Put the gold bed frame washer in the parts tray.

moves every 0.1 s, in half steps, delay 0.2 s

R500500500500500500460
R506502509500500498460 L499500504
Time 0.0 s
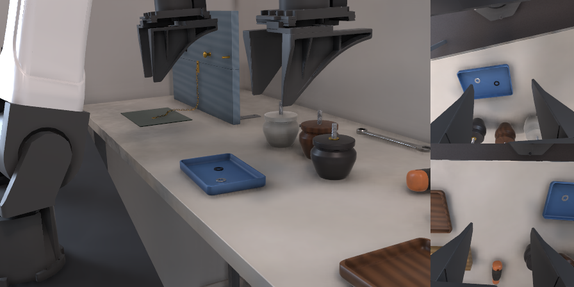C516 R516526395500600500464500593075 L475526447499600500465500594075

R516504525501500496460 L498500510
R534508549503500492480 L493500517
R550512572504500489500 L489500526
R561518590504500487500 L485500536
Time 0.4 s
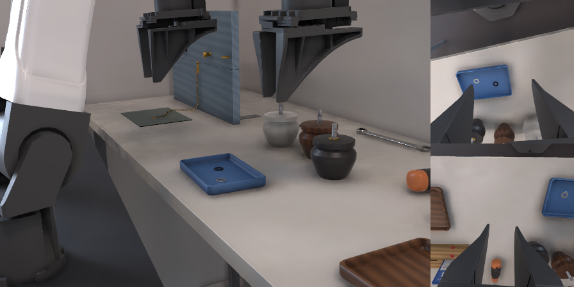C516 R517526397501600500464501593033 L475526448499600500465500594075

R567522600503500484500 L484500544
R569528600503500484500 L483500548
R570532596505502483500 L483498550
R560532584504502487500 L483498546
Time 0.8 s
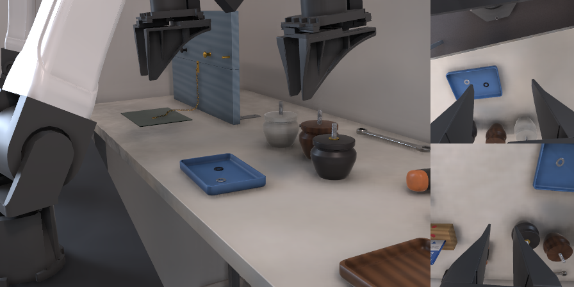C516 R529530414510599503464501593030 L472526455499600500465500594075

R550530572502500490500 L484498542
R539530556501500494500 L488500534
R525530539 L491500525
R514524523 L496500513
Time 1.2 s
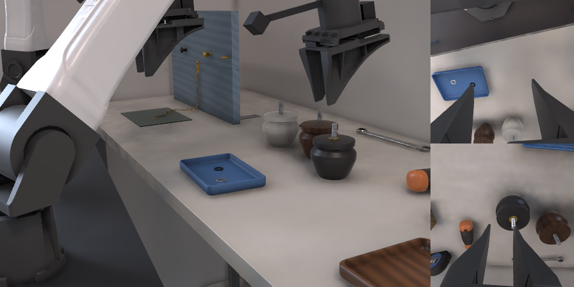C516 R540535430518598506464501593030 L469526463499600500465500594075

R510516514
R505510507 L500500502
hold
hold
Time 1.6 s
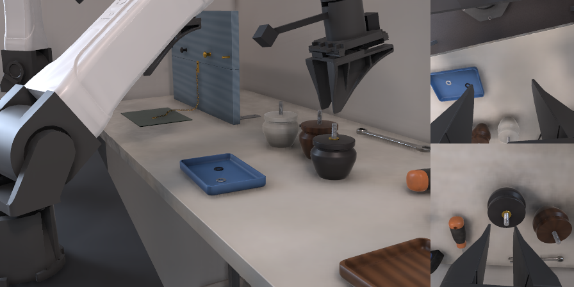C516 R542539434519598506464501593030 L468526466499600500465500594075

R502504500498500500495
R504510503500502500500
R507518505
R509530508
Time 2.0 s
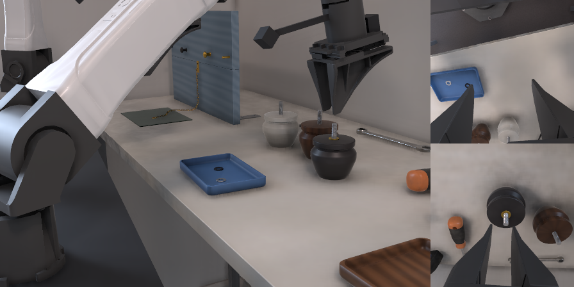C516 R543539434519598506464501593025 L468526466499600500465500594075

R512538510502502500500
R512536510
R509530508
R506522503
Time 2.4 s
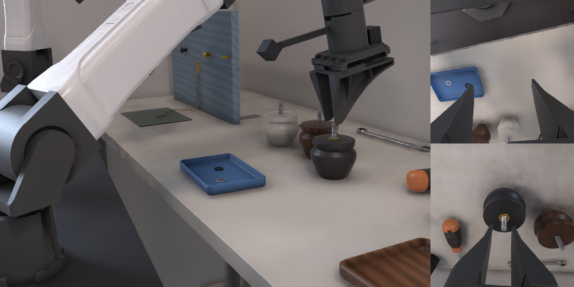C516 R545544436519598506465500594025 L468526466499600500465500594075

R504516503
hold
hold
hold
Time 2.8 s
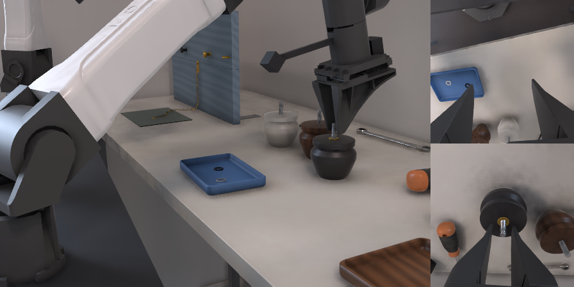C516 R546548436519598507465500594025 L468526466499600500465500594075

R500508502
R499512504
R501514504502500500500
R501512504
R500510502
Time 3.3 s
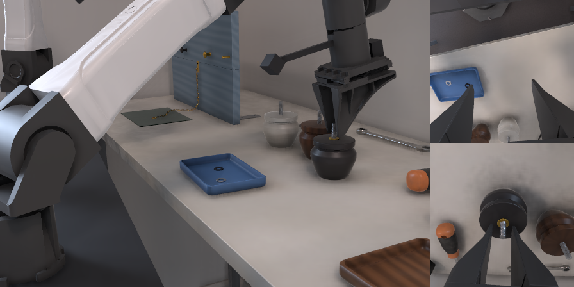C516 R545548437519598506465500594025 L468526466499600500465500594075

hold
R500504502500500500500
hold
hold
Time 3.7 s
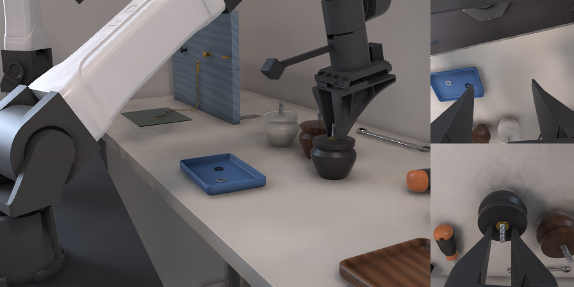C516 R546550437519598507465500594025 L468526466499600500465500594075

R502504502500500500486
hold
hold
hold
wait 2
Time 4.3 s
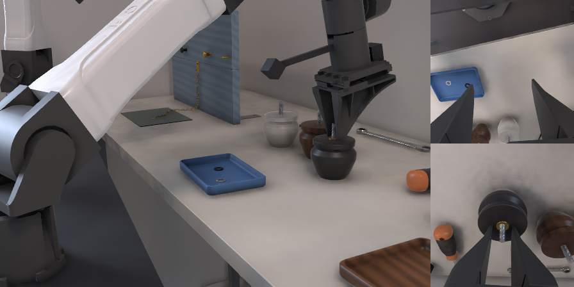C516 R546550437519598507465500594025 L468526466499600500465500594075

R500502500500500500494
R500494502500500498500
R502484502503500496500
R504470501
R502462502503500494500
R502458502
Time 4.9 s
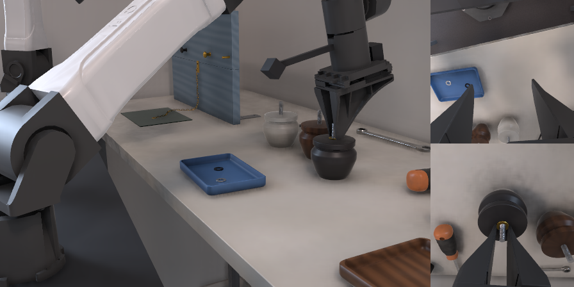C516 R546549437519598507465500594015 L468526466499600500465500594075

R502462500501500494500
R502466500501500494500
R500478498
R500484500
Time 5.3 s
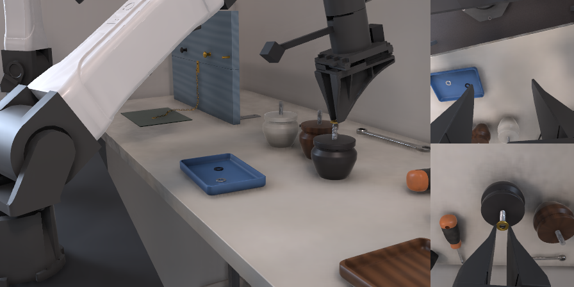C516 R546542437522597509465500594015 L468526466499600500465500594075

hold
hold
hold
R480496496
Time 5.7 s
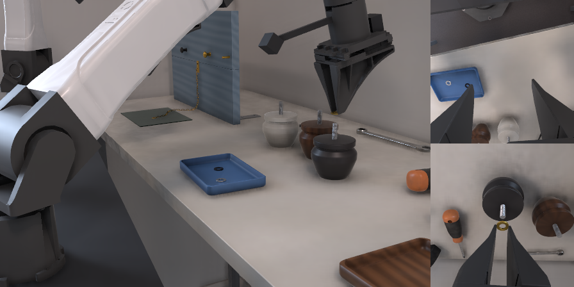C516 R546539437523597509465500594015 L468526466499600500465500594075

R458496494
R429500489498500502500
R410506483497500504500
R394514481497500504500
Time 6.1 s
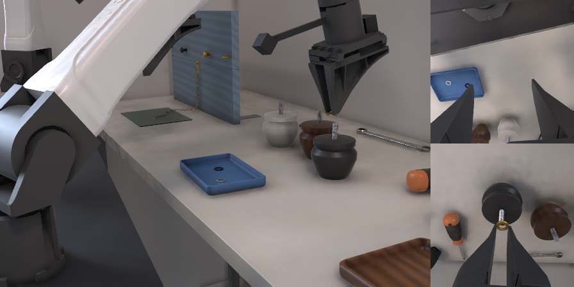C516 R543539437524597509465500594015 L468526466499600500465500594075

R389524482497500504500
R395540483497500504500
R410552483497502504500
R429562487
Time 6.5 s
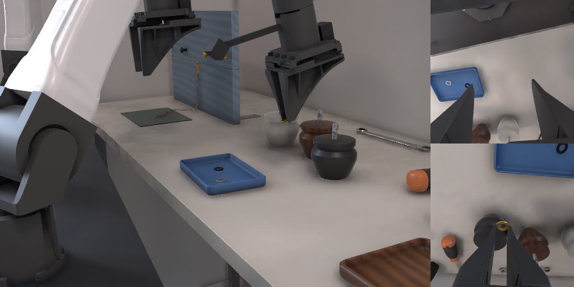C516 R524542434521598508464500593015 L468526466499600500465500594075

R451560491
R470550495500500500500
R482538497
R492524499
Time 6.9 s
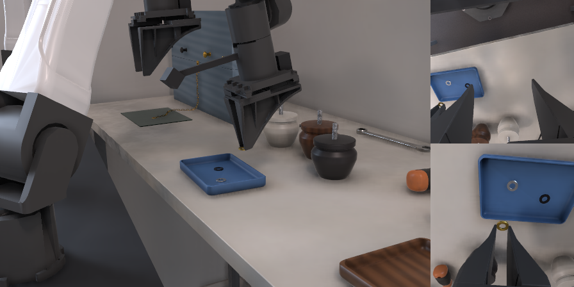C516 R510553432519598506465501594015 L468526466499600500465500594075

R496516497
hold
hold
hold
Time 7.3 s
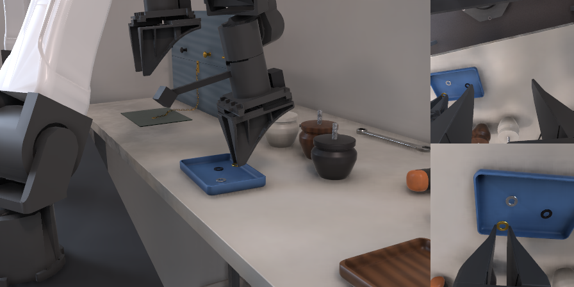C516 R508558431518598507464500593015 L468526466499600500465500594075

R500512502
R498522500
R498528500
R500526500
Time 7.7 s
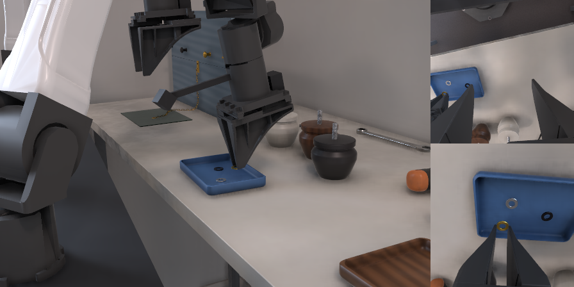C516 R507559431518598507464500593015 L468526466499600500465500594075

R502520500
R502514500
hold
hold
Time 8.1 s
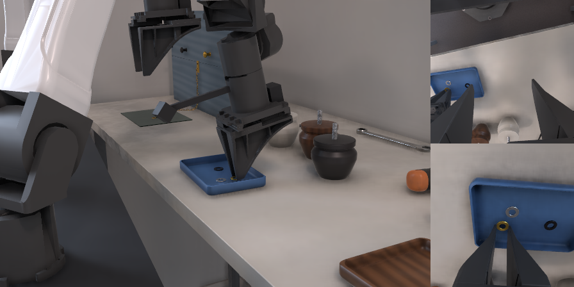C516 R507563431518598507464500593015 L468526466499600500465500594075

hold
R502502500500500500510
R502502500500500500506
R500502500
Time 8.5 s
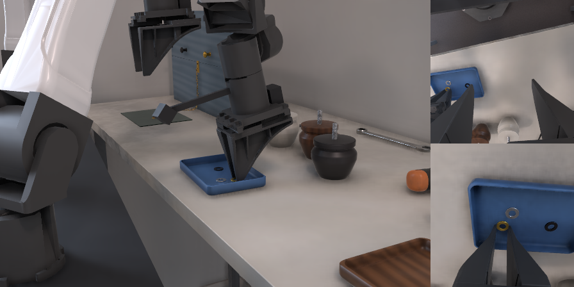C516 R507564431518598507464500593016 L468526466499600500465500594075

hold
R502496500
R502484500
R499464496
R494442489
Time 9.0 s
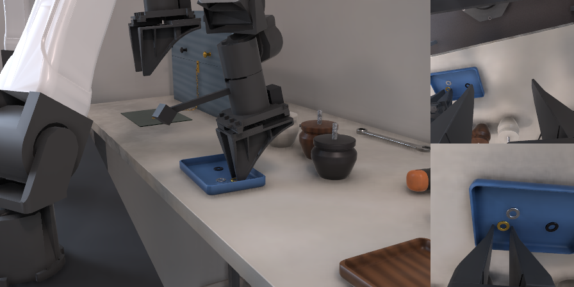C516 R507564431518598507464500593021 L468526466499600500465500594075

R491430484
R490428478
R488436477500500500540
R489450482500500500540
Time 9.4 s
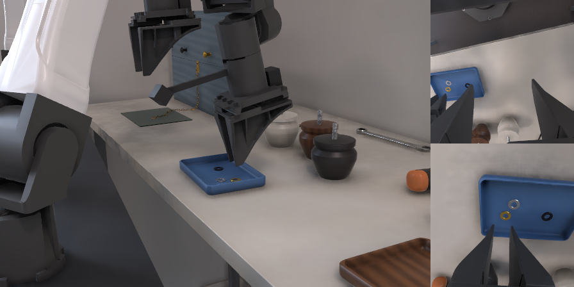C516 R507555429518598507464500593021 L468526466499600500465500594075

R494468489500500498540
R499484496500500498523
hold
hold
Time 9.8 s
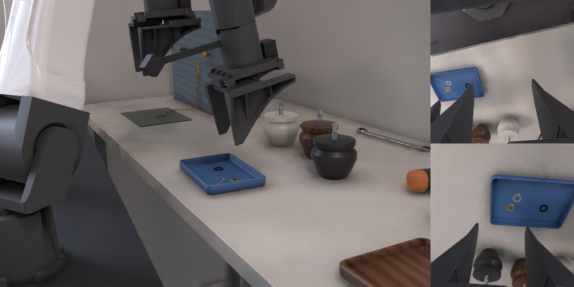C516 R505546426519598507464500593063 L468526466499600500465500594075

hold
hold
hold
hold
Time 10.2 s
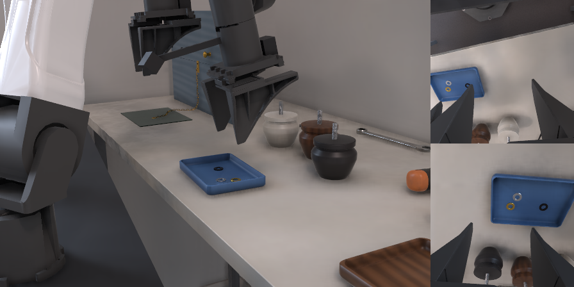C516 R505545426519598507464500593075 L468526466499600500465500594075

hold
hold
hold
hold
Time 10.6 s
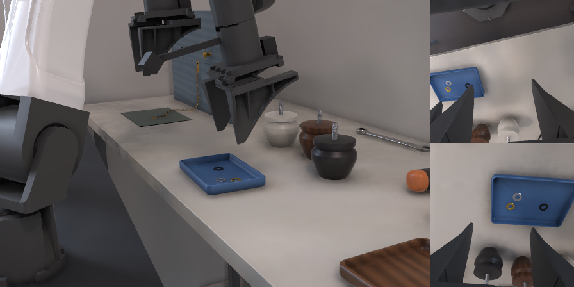C516 R505545426519598507464500593075 L468526466499600500465500594075

hold
hold
hold
hold
hold
hold
hold
hold
hold
hold
hold
hold
hold
hold
hold
hold
hold
hold
hold
hold
hold
hold
hold
hold
hold
hold
hold
hold
hold
hold
hold
hold
hold
hold
hold
hold
hold
hold
hold
hold
hold
hold
hold
hold
R500498498
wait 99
done
